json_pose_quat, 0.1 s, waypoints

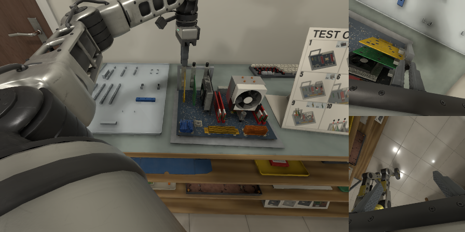R 334 -439 272, 0 0 -100, 0 -100 0, 110. L 491 419 137, 0 0 -100, 56 83 0, 11. Base. Head 46 45. Camera 96 59 373, 49 51 -70, 72 -69 0
{"right": {"position": [0.334, -0.439, 0.272], "rotation": [0.000, 1.000, 0.000, 0.000], "gripper": 0.110}, "left": {"position": [0.491, 0.419, 0.137], "rotation": [0.001, 0.290, 0.957, 0.002], "gripper": 0.011}, "base": [0.000, 0.000, 0.000], "head": [0.809, 0.779]}

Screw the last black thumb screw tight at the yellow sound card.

{"right": {"position": [0.334, -0.438, 0.272]}, "left": {"rotation": [0.002, 0.622, 0.783, 0.001], "gripper": 0.008}, "base": [0.000, 0.000, 0.001], "head": [0.807, 0.779]}
